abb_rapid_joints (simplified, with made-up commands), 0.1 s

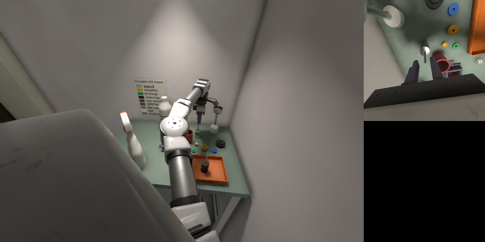R joints -64 101 92 46 82 97 67, 754 449 1040, -1 1 -100, -75 -66 0, 28. Torso joints 670. Base. Head 46 35. Camera 231 63 1479, 57 59 -57, 72 -69 0
MoveAbsJ [-64.2,100.9,91.6,45.9,81.9,96.5,66.8], v10, fine, tool0;
g_MoveTo 28.3;
Set_torso [670.0];
Set_base [0.0,0.0,0.0];
Set_head [46.1,35.0];

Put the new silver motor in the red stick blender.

MoveAbsJ [-65.0,99.2,92.1,48.0,82.5,94.7,65.8], v150, fine, tool0;
